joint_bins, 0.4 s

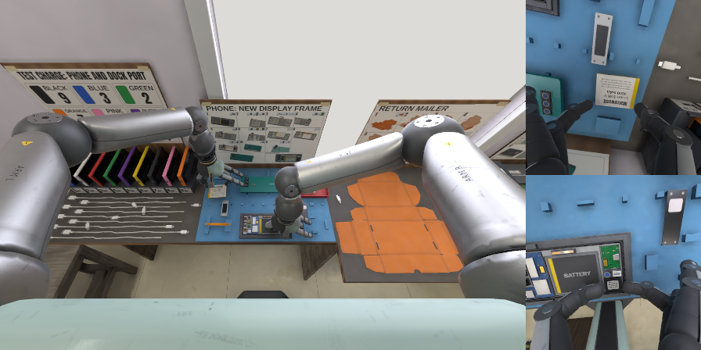R joints 80 18 -117 110 -67 -25 -88, 396 -75 18, 10 -3 -99, -2 -100 3, 23, tips 0 -21 129, 23 95 136, 0 20 131, -23 93 137. L joints 82 28 -106 78 -68 -3 56, 573 185 50, -1 -1 -100, -10 99 -1, 61, tips 0 40 145, 23 -103 129, 0 -38 147, -23 -103 129. Torso joints 808. Base. Head 0 54. Camera 129 0 723, 59 0 -81, 0 -100 0

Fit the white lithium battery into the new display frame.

133 130 131 134 123 131 133 48 128 128 128 128 130 126 128 128 128 128 132 125 128 128 128 128 128 128 128 123 128 128 128 128 128 128 128 128 128 128 128 128 128 128 128 128 128 128
